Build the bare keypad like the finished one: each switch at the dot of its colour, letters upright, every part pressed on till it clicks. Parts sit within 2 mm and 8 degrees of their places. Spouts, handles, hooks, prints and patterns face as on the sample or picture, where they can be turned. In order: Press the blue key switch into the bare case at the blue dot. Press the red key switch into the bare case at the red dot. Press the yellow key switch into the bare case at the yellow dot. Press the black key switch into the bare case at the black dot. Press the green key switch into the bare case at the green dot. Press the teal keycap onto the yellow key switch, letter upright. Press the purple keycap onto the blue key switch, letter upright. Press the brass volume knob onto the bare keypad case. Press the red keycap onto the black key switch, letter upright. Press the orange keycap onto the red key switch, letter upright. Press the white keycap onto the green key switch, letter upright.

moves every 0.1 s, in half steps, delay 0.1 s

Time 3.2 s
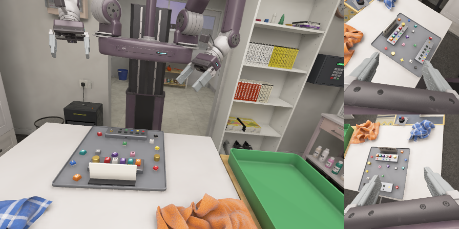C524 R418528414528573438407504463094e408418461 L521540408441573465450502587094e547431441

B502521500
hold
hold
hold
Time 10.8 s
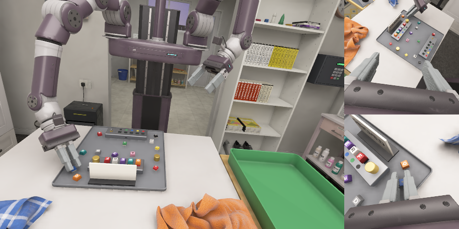C524 R438605361554575462443500418014e414499410 L528540408441573465450502587094e557430440

hold
hold
R501498502500500500510
R501498502500500500505
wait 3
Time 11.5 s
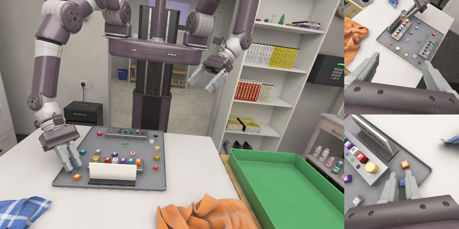C524 R438605361554575462443500418019e414499410 L528540408441573465450502587094e557430440

R499496503
R499494503500500500481
hold
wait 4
R502486503
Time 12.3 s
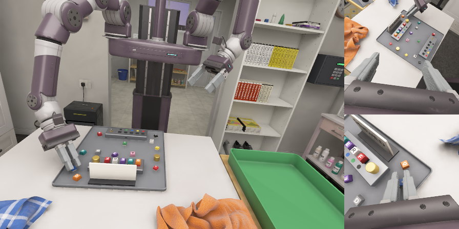C524 R438605361554575463443500418013e414498410 L528540408441573465450502587094e557430440

R505472511500496500500
R515466533500490500500
R525468555500482500500
R535474577499476498500
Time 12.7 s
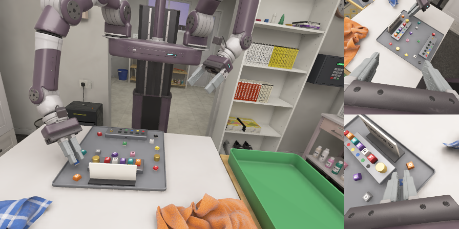C524 R440600365555575465447500415013e414493410 L528540408441573465450502587094e557430440

R541480590499472498500
R544486595500468500500
R545490597502468499500
R544494598502468499500
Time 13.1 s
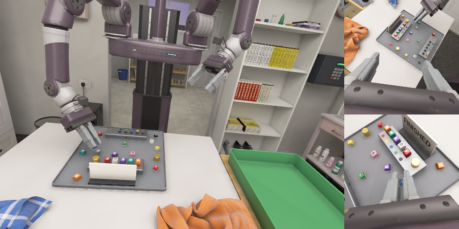C524 R448596383561575476465499406013e415486412 L528540408441573465450502587094e557430440

R544496598502468499500
R544498598502468499500
R544500598499468498500
R540500593499470498500e522502501
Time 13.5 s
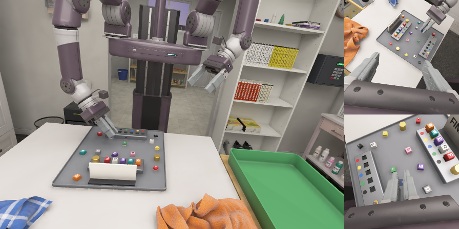C524 R457596403565575491487500401013e419483414 L528540408441573465450502587094e557430440

R536500586500474500500
R529502569502478499500
R521504550502484499500
R513504532500490500500
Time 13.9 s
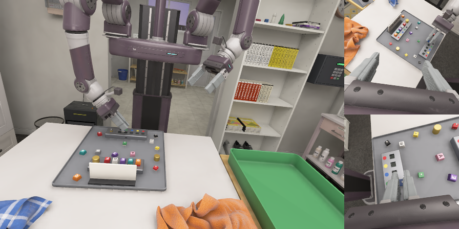C524 R464596419566575503505500400013e424484415 L528540408441573465450502587094e557430440

R505502516
R501500506500498500500
hold
hold
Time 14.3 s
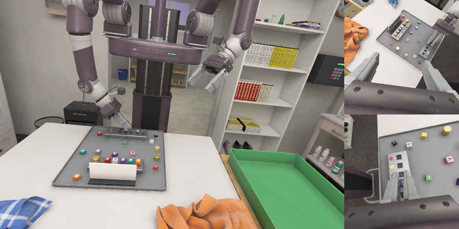C524 R465597422566575505508500400013e425485415 L528540408441573465450502587094e557430440

R509500504
R519502507
R523504507
R520504506
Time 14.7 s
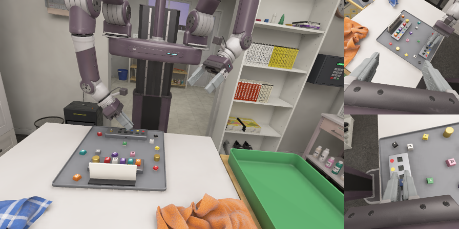C524 R468598423566575505508500400013e428485415 L528540408441573465450502587094e557430440

R515506505
R509508504
R504508502
R499506503
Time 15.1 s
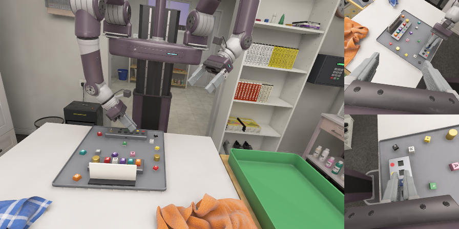C524 R471599423566575505508500400013e431487415 L528540408441573465450502587094e557430440

R498506501
R498506501
R498506501
R498508501
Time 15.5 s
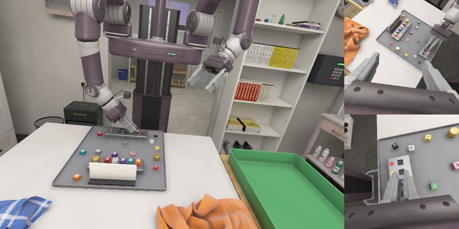C524 R471601423566575505508500400013e431489415 L528540408441573465450502587094e557430440

R499508503
R499508503
hold
hold
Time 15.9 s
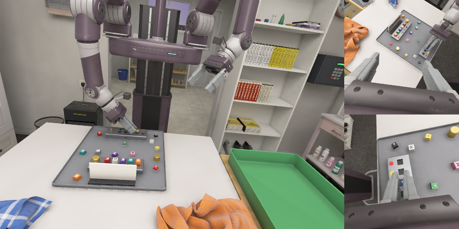C524 R471602423566575505508500400013e431490415 L528540408441573465450502587094e557430440

R499504503
R499500503501502502516
hold
R499498503500500500500
hold
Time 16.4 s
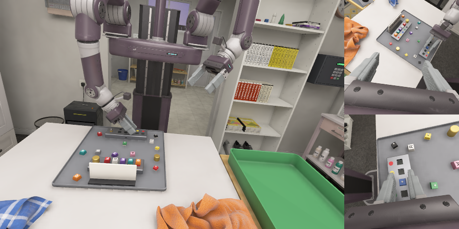C524 R471602423566575505507500400029e431490416 L528540408441573465450502587094e557430440

hold
R501488497
R507478489500504500500
R520476467500512500500
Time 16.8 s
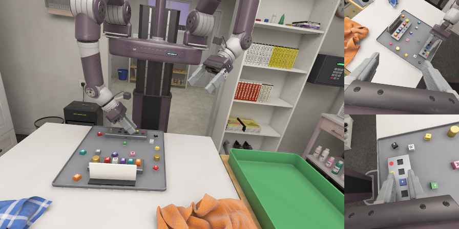C524 R471601423566575505508500400029e431489415 L528540408441573465450502587094e557430440

R533482447500518500500
R542490427499524498500
R547494417499528498500
R549498411499528498500
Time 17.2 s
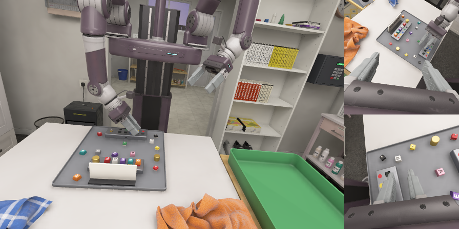C524 R477597413566575497495500400029e438485414 L528540408441573465450502587094e557430440

R549500411498528501500
R550502413498530501500
R549502411499530498500
R546504415499528498500
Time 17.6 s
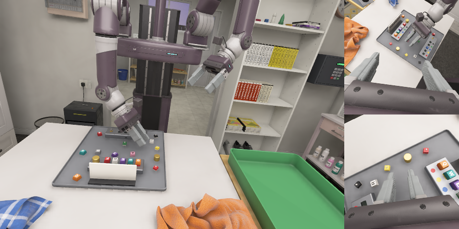C524 R488597394564575484475500403029e448486414 L528540408441573465450502587094e557430440

R544506419497528499500
R536506433498524501500
R527506448498518501500
R515506467498512501500
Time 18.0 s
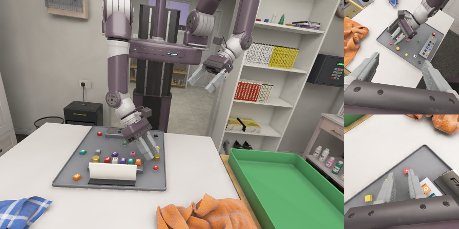C524 R498599377560574472457500410029e456490413 L528540408441573465450502587094e557430440

R507504484
R501502494499502498500
hold
hold
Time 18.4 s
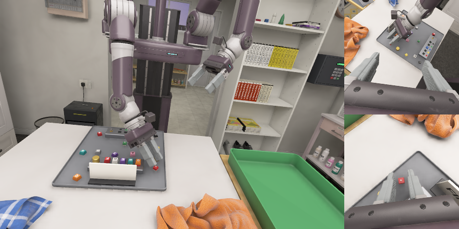C524 R501600372559574468452500412029e458492413 L528540408441573465450502587094e557430440

hold
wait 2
R504504502
R509512504
R510518505
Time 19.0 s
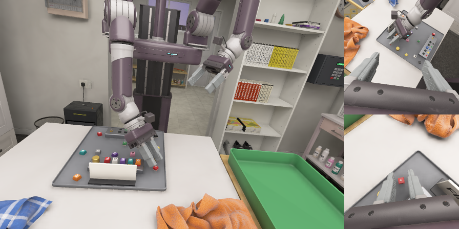C524 R501601372559574468452500412029e458493413 L528540408441573465450502587094e557430440

R507518503
R504514502
R501508502
hold
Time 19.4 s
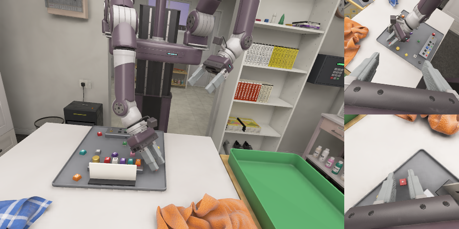C524 R503604373559574468452500412029e460497414 L529540408441573465450502587094e557430440

R498500501
R498498501500500500472
hold
hold
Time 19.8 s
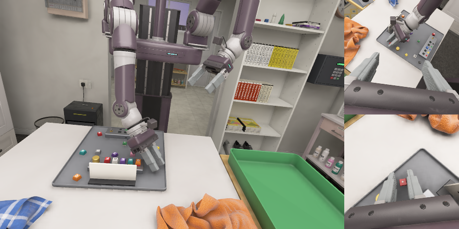C524 R503605373559574468452500412015e460497414 L528540408441573465450502587094e557430440

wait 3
R499498503498500501510
R499498503498500501505
R499498503500500500500
hold
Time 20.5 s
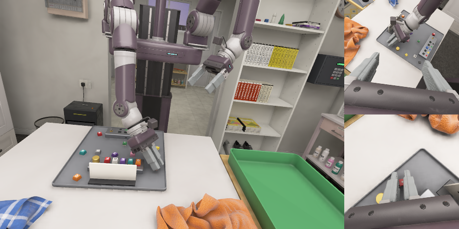C524 R503605373559574468452499412014e460497414 L528540408441573465450502587094e557430440

hold
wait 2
R498496501
R498494501500500500481
hold
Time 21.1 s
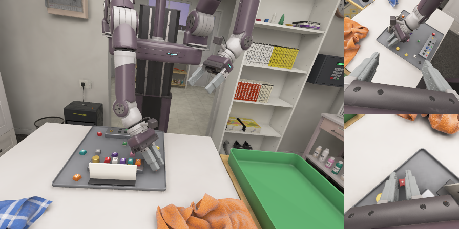C524 R503605373559574468452500412019e460497414 L528540408441573465450502587094e557430440

R499498503
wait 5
R497498502
hold
hold
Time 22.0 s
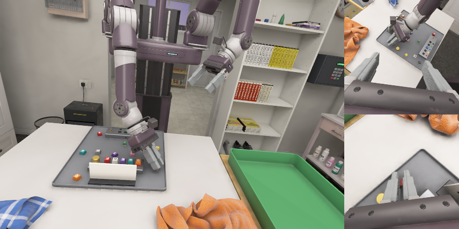C524 R503605373559574468452500412013e460497414 L528540408441573465450502587094e557430440

hold
R498486504
R495472510500496500500
R484464531500490500500
R472468554500482500500
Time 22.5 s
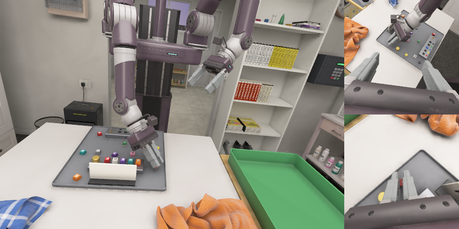C524 R503602374559574468453500412013e459494414 L528540408441573465450502587094e557430440

R463474574500476500500
R458480589502472499500
R454488594501470497500
R454492597501468497500
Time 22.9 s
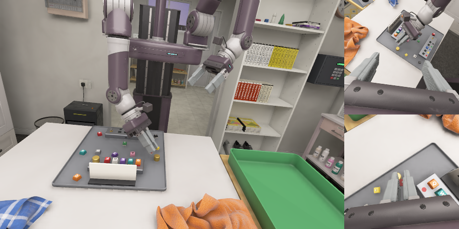C524 R496597388563575478467499406013e454486415 L528540408441573465450502587094e557430440

R454496597502468499500
R454498597502468499500
R458500592502470499500
R460502583500472500500e465504496 Le498500501
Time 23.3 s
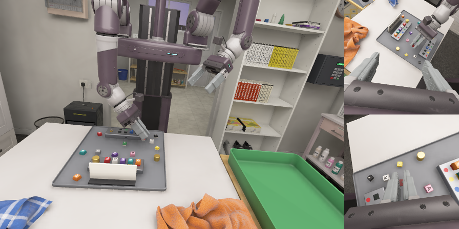C524 R486596407567574492489500401013e445484416 L528540408441573465450502587094e557430440

R466504570500478500500
R475506551500484500500
R486504530500490500500
R493504516501494502500
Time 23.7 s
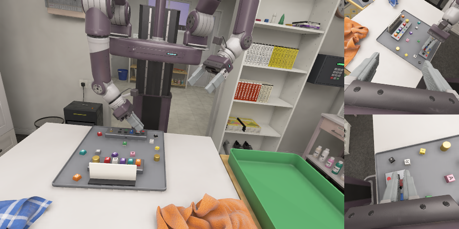C524 R479597421567574503505499400013e439485416 L528540408441573465450502587094e557430440

hold
hold
R498498501
hold
